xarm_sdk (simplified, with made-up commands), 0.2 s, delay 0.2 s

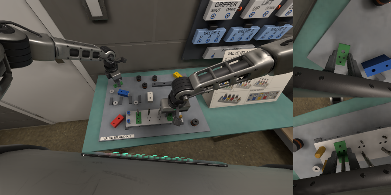R 311 -97 873, 0 0 -100, -16 99 0, 27. L 518 220 844, 0 0 -100, -79 -62 0, 27. Base. Head 4 57. Camera 109 5 1330, 54 4 -84, 7 -100 0
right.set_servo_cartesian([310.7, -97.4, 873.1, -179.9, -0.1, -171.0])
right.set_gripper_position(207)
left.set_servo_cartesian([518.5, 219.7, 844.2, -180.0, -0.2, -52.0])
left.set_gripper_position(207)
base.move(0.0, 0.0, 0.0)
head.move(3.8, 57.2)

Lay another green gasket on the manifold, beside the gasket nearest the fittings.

right.set_servo_cartesian([310.8, -97.3, 871.0, -179.9, -0.1, -171.0])
right.set_gripper_position(323)
left.set_servo_cartesian([517.4, 219.7, 849.2, -179.9, -0.2, -52.0])
left.set_gripper_position(0)
base.move(-0.1, 0.0, 0.0)
